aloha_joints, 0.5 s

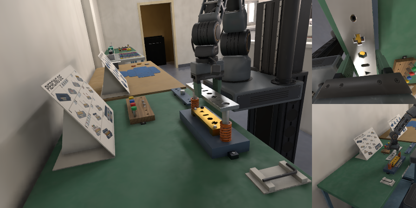R joints -45 14 124 0 42 135, 315 254 155, 0 -1 -100, 100 0 0, 56. Torso joints 569. Base. Camera 592 870 371, -14 -93 -34, -98 19 -11
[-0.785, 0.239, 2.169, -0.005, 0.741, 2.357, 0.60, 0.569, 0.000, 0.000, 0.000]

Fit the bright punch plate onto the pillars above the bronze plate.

[-0.786, 0.258, 2.177, -0.004, 0.711, 2.353, 0.49, 0.570, 0.000, 0.000, 0.000]
